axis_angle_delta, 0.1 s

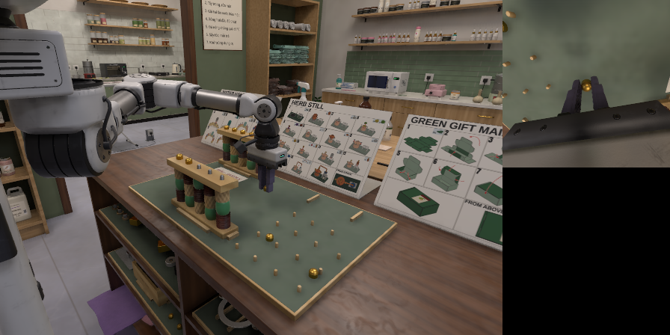R 692 -36 80, 1 0 -100, -1 100 0, 18. Base. Camera 137 -560 431, 64 68 -36, 73 -69 1

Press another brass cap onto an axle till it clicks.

position: -3.7 1.7 3.7; rotation: -0.03 1.00 -0.02 0.4; gripper: 0.8
base: 0.0 0.0 0.0
